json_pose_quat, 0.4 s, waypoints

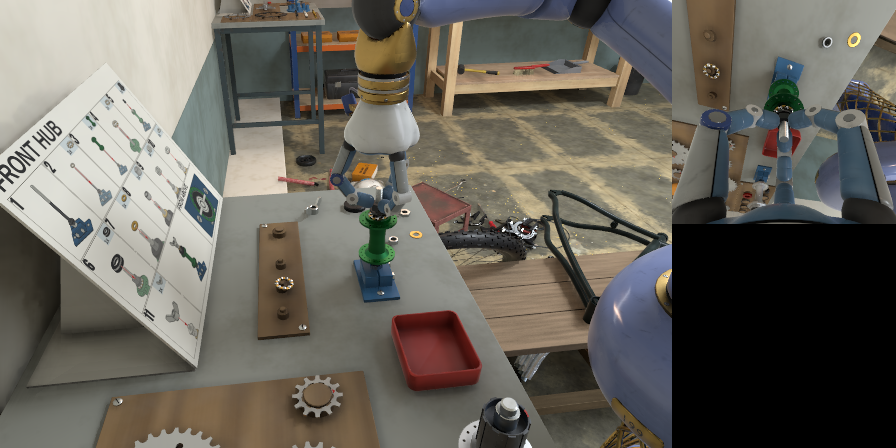R 362 -291 126, 0 1 -100, -89 45 1, 12, tips 0 -14 132, 12 7 132, -11 7 132. Base. Camera 619 216 451, -31 -79 -53, -93 37 -1
{"arm": {"position": [0.362, -0.291, 0.126], "rotation": [0.000, 0.523, -0.852, -0.003], "gripper": 0.012, "thumb": [0.000, -0.014, 0.132], "index": [0.012, 0.007, 0.132], "middle": [-0.011, 0.007, 0.132]}, "base": [0.000, 0.000, 0.000]}

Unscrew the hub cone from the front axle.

{"arm": {"position": [0.362, -0.290, 0.125], "rotation": [0.002, 0.223, -0.975, -0.001], "gripper": 0.018, "thumb": [0.000, -0.018, 0.132], "index": [0.015, 0.008, 0.133], "middle": [-0.013, 0.008, 0.132]}}
